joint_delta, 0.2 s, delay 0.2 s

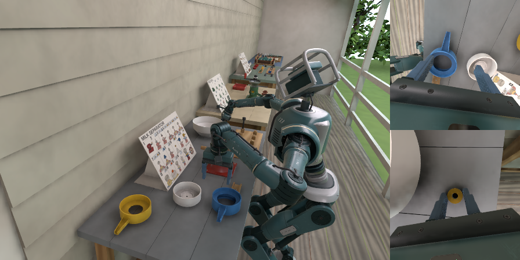R joints 83 64 -104 48 -62 52 -40, 556 -581 739, 41 10 -91, 26 -97 1, 35. L joints 98 88 -79 119 99 -106 -57, 332 400 923, 0 0 -100, 100 1 0, 89. Torso joints 263. Base. Camera 154 1232 1497, 29 -87 -40, -94 -33 4

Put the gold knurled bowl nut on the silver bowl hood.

R511507498513490505510487 L500501500500500500500500
